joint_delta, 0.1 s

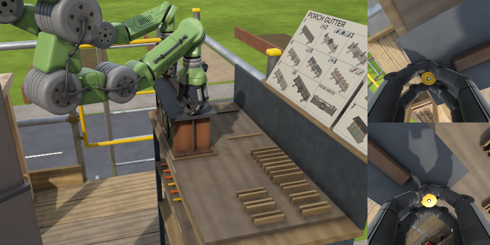R joints 0 -23 92 43 122 146 -161, 487 -199 194, 0 0 -100, 22 -98 0, 0, tips 18 -5 146, 18 5 145, -18 5 145, -18 -5 145. L joints -6 58 4 41 133 129 170, 695 135 194, 0 0 -100, -86 -51 0, 0, tips 18 4 147, 18 -6 147, -18 -5 146, -18 6 146. Torso joints 824. Base. Camera -339 -980 685, 64 64 -43, 70 -72 -2

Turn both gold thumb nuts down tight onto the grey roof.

R501515458544468541700500t500524485i500468479m500468478r500531479 L499493521481503493271500t500469478i500541467m500539469r500459467 B500500500
